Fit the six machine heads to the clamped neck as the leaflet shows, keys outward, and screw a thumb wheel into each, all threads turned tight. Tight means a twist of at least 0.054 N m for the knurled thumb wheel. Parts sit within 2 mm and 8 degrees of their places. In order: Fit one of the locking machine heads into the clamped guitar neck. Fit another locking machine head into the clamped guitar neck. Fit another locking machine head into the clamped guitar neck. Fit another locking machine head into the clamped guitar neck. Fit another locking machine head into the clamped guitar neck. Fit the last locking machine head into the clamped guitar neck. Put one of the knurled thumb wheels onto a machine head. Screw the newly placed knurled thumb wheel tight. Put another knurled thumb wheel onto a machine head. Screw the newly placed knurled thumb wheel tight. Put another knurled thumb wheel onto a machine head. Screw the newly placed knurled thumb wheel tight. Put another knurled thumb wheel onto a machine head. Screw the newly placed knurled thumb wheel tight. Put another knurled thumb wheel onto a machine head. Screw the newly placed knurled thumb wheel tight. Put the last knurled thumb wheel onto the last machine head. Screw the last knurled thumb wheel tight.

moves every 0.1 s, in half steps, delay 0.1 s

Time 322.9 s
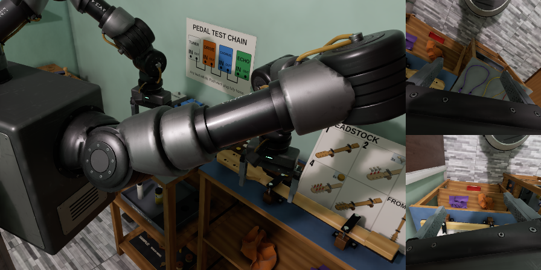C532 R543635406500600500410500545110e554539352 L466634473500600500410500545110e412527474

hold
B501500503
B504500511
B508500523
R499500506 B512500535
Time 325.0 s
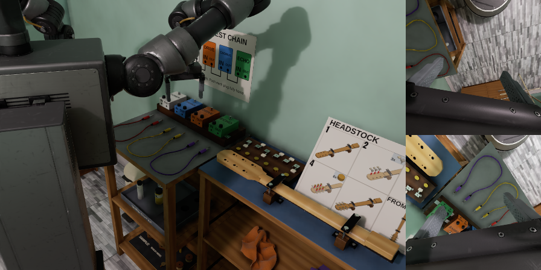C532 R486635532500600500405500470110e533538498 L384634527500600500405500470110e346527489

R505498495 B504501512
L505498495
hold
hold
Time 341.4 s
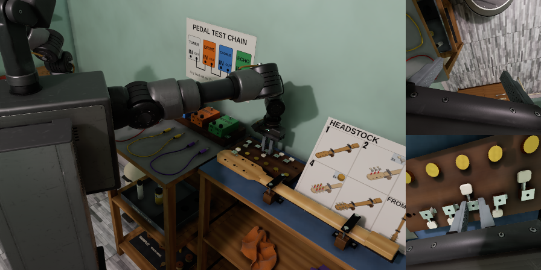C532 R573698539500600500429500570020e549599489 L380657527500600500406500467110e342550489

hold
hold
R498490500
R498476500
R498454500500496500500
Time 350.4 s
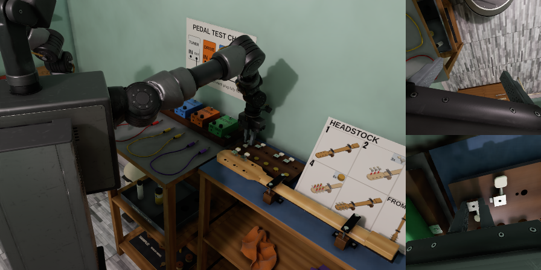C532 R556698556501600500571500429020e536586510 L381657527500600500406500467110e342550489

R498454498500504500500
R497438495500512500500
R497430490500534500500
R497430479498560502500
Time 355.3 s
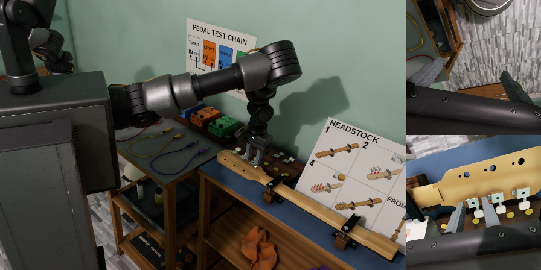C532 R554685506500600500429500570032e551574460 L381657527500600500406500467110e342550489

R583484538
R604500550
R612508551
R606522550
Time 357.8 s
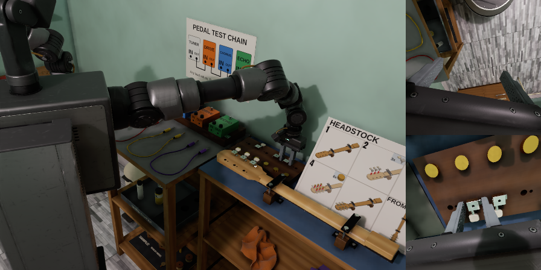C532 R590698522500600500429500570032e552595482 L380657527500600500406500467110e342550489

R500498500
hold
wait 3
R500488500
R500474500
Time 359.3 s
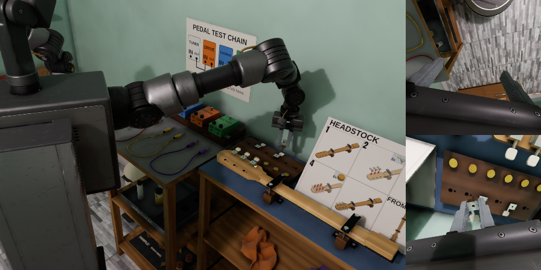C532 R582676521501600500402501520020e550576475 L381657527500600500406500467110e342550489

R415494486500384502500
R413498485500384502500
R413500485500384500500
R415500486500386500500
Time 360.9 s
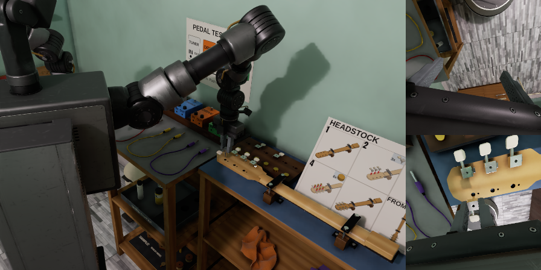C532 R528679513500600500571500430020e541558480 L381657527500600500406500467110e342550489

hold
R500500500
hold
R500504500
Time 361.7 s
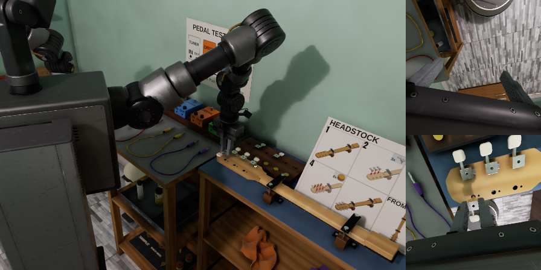C532 R528682513500600500571500430020e542560480 L380657527500600500406500467110e342550489

R498524500
R500520500
R500518498
R500516498
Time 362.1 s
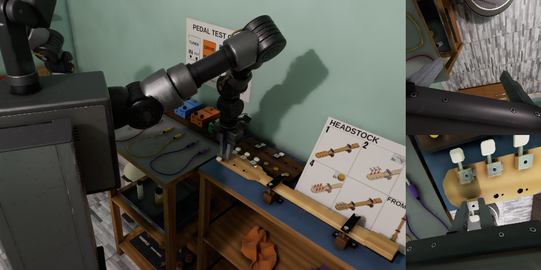C532 R528687513500600500571500430020e543565482 L381657527500600500406500467110e342550489

R500512500
R500508500
hold
hold
R500502500500500500512
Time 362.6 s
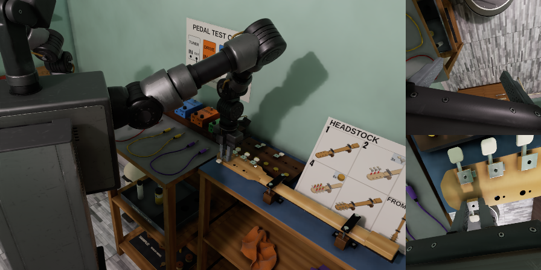C532 R528689513500600500571500430020e544567483 L380657527500600500406500467110e342550489

hold
hold
hold
hold
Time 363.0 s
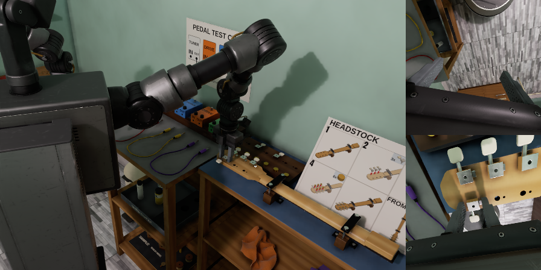C532 R528689513500600500571500430032e544567483 L381657527500600500406500467110e342550489

R498498500
R498494500
R498484500e492482503
R502472500500504500500e488470496
R508460501500514500500
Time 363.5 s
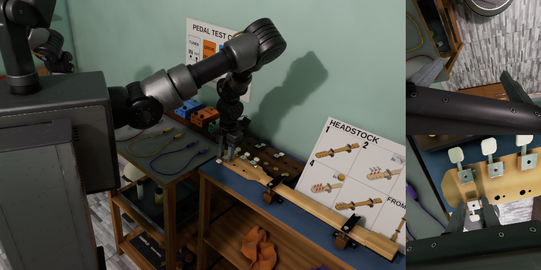C532 R528688513500600500571500430032e544566483 L381657527500600500406500467110e342550489

R521462507500536500500
R539472512500562500500
R554486518500586500500
R564496521500602500500
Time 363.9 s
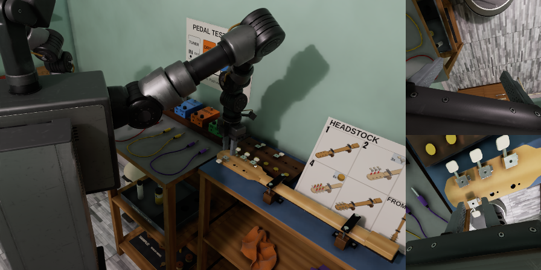C532 R532681514500600500553500415032e542560480 L380657527500600500406500467110e342550489

R565502524500608500500
R567502524500612500500
R568502522500612500500
R568500522500610498500
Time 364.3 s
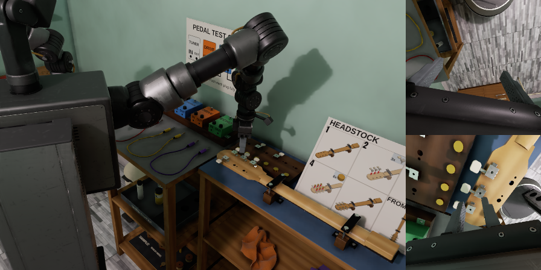C532 R545681519500600500481500402032e544563478 L381657527500600500406500467110e342550489

R568502522500612498500
R568500522500612500500
R567500524500614500500
R567500524500612500500
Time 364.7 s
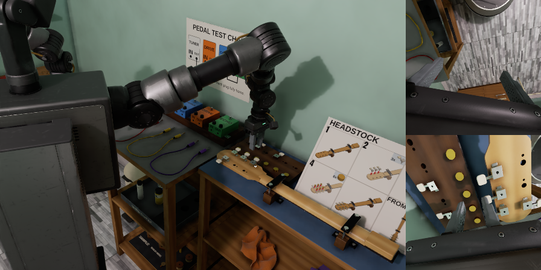C532 R559681523500600500417500444032e547569478 L380657527500600500406500467110e342550489

R564506521500610500500
R564512521500610498500
R560520519500606498500
R552530518500598500500
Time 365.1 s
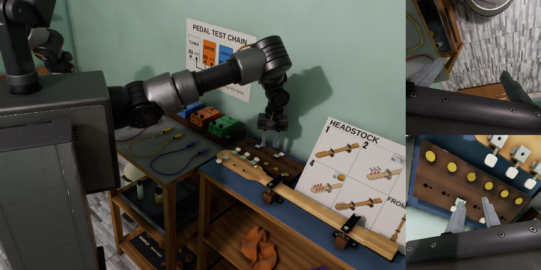C532 R572682528500600500402500519032e549578479 L380657527500600500406500467110e342550489

R538538514500578500500
R525540510500550498500
R512532504500524498500
R504522501
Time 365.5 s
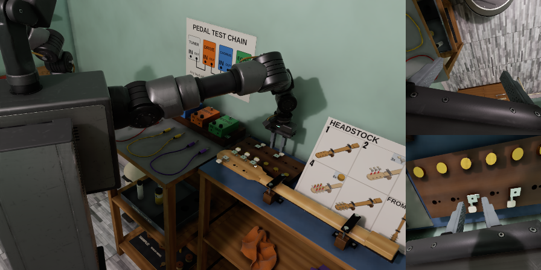C532 R581689531500600500426500568032e551590484 L381657527500600500406500467110e342550489

R500512500
hold
hold
hold
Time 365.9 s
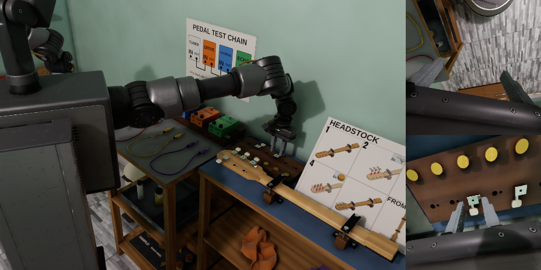C532 R581693531500600500429500570032e551592485 L380657527500600500406500467110e342550489

R500504498
R500508498
R500516498
R500522500
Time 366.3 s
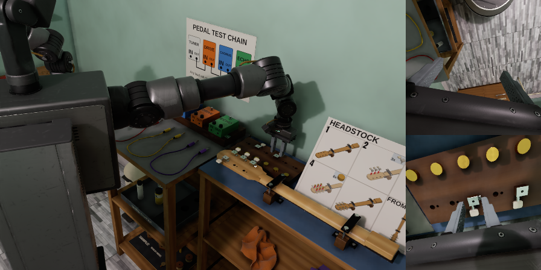C532 R581694531500600500429500570032e551593485 L380657527500600500406500467110e342550489

R500522500
R498516500
hold
hold
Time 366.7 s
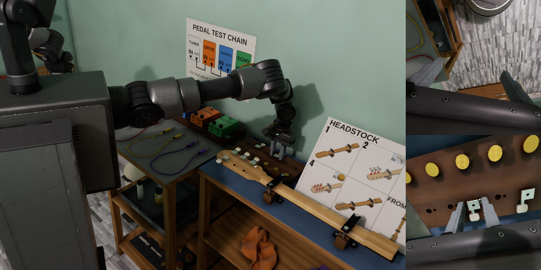C532 R581698530500600500429500570032e551595486 L381657527500600500406500467110e342550489

hold
R500500500500500500468
R500500500
hold
hold
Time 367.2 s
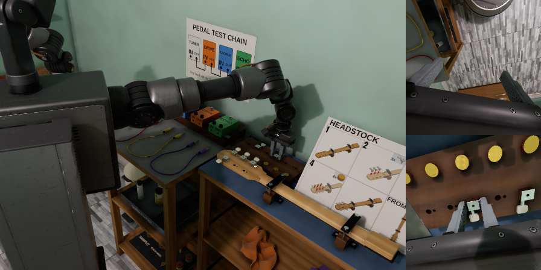C532 R581698530500600500429500570021e551596486 L381657527500600500406500467110e342550489

hold
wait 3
R500488498
R500474498
R498452500500496500500
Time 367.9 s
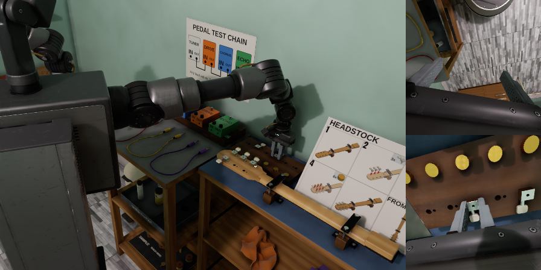C532 R581697530500600500429500570020e551595485 L381657527500600500406500467110e342550489

R494438497500488500500
R489428492500466500500
R480430487500440500500
R470436483498414500500
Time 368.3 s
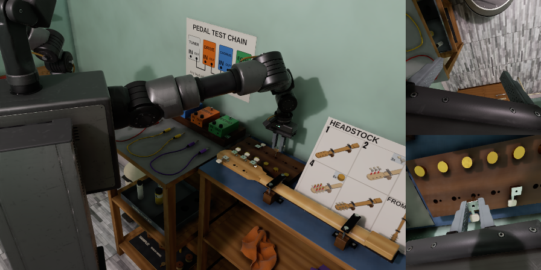C532 R581686530500600500422500562020e551587482 L381657527500600500406500467110e342550489

R463444478498396500500
R453460473500388502500e481424481
R446476468500386502500
R438488465500384502500
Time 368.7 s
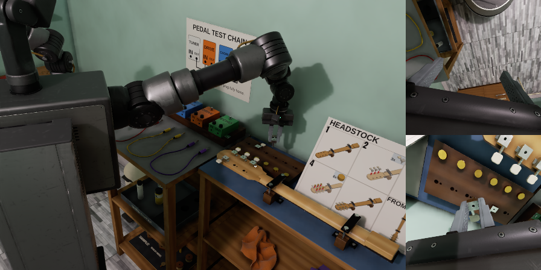C532 R573675526501600500400501499020e548572478 L381657527500600500406500467110e342550489

R437494462500384500500
R435500462500384500500
R435500462500384500500
R435500462498384502500
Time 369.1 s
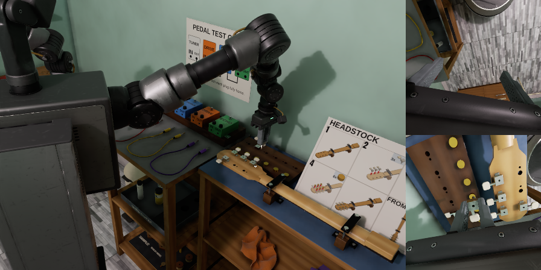C532 R561674519501600500431501427020e544561475 L381657527500600500406500467110e342550489

R437500462498386502500
R435502462500384502500
R437502462500386500500
R440504465500394500500
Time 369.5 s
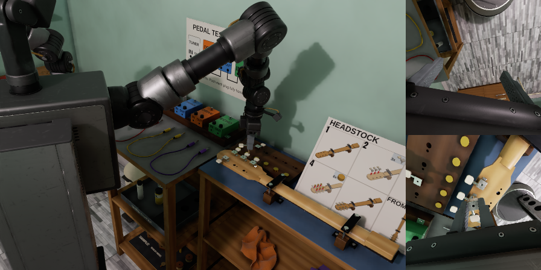C532 R548674511500600500506500400020e540554474 L380657527500600500406500467110e342550489

R446508470500404500500
R463516478500432502500
R478524487500460502500
R491524495500482502500
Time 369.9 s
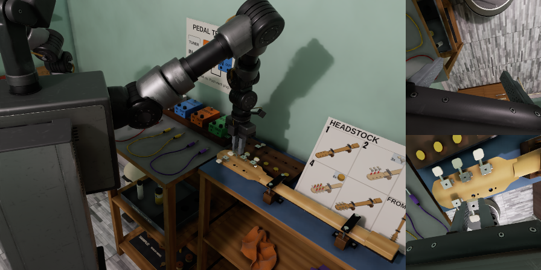C532 R537676505501600500565500424020e538552474 L380657527500600500406500467110e342550489

R496518497500494500500
hold
R498502500
hold
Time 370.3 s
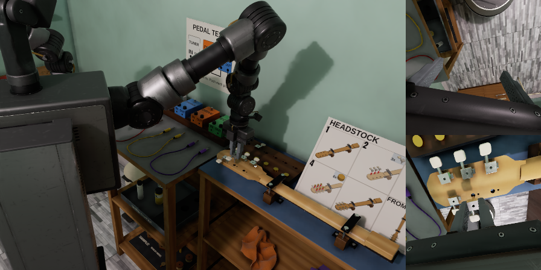C532 R536680505500600500571500430020e540555475 L381657527500600500406500467110e342550489

hold
hold
R500506500
R500512500
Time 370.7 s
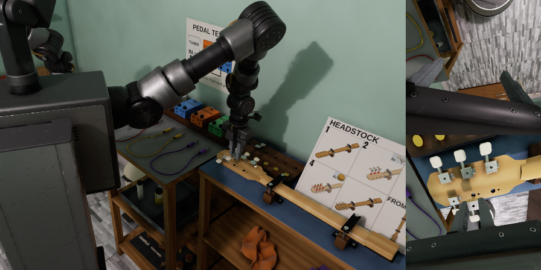C532 R536680505500600500571500430020e540555476 L380657527500600500406500467110e342550489

R500520500
R500526500
R500528500
R500524500
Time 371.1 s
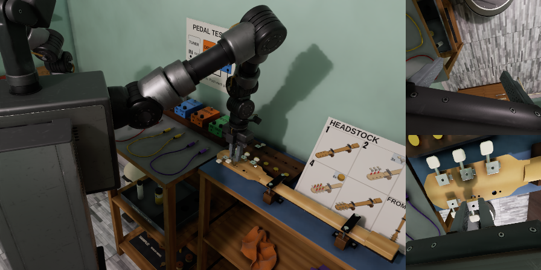C532 R536684505500600500571500430020e542558477 L380657527500600500406500467110e342550489

R500520498
R500516498
R498512500
R498510500
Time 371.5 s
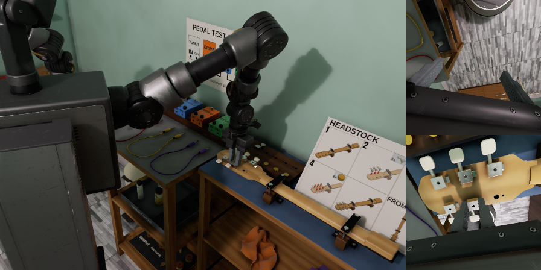C532 R536688505500600500571500430020e543562478 L381657527500600500406500467110e342550489

hold
hold
R500502500500500500512
hold
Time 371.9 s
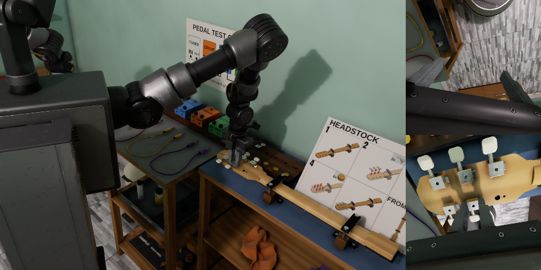C532 R536689505500600500571500430020e544563479 L380657527500600500406500467110e342550489

hold
hold
R500498500
R500490498
R502478500
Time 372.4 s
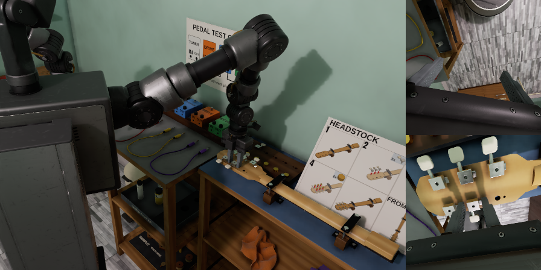C532 R536689505500600500571500430032e544563479 L381657527500600500406500467110e342550489

R507464509
R513458522
R531466549
R548482574
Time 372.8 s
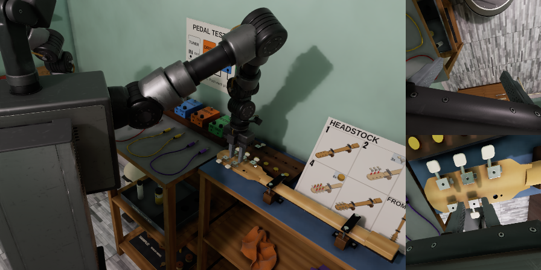C532 R537683507500600500571500430032e542558477 L381657527500600500406500467110e342550489

R563496594
R570502603e503540551
R571506607
R570508603
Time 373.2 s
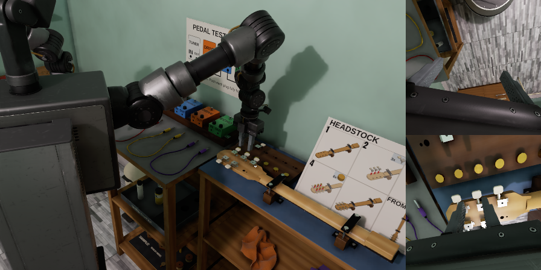C532 R549681524500600500571500430032e542563484 L381657527500600500406500467110e342550489

R561522594
R553534579
R538544556
R524544532
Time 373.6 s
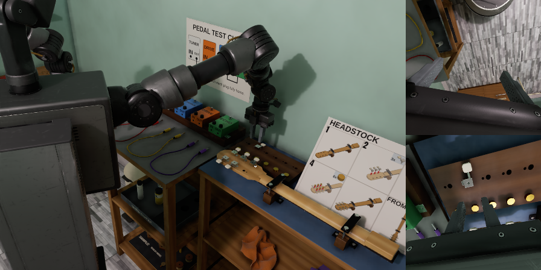C532 R562685543499600500571500430032e542576496 L380657527500600500406500467110e342550489

R508534513
R502520502
R498508500
hold
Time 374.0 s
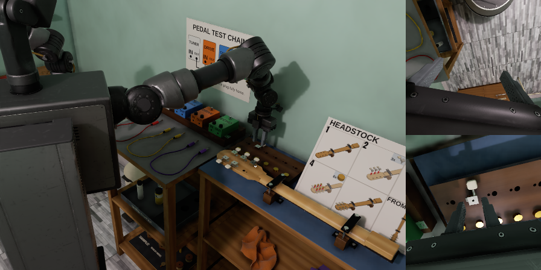C532 R565692547500600500571500430032e542584500 L381657527500600500406500467110e342550489

R500500500
hold
hold
R498504500
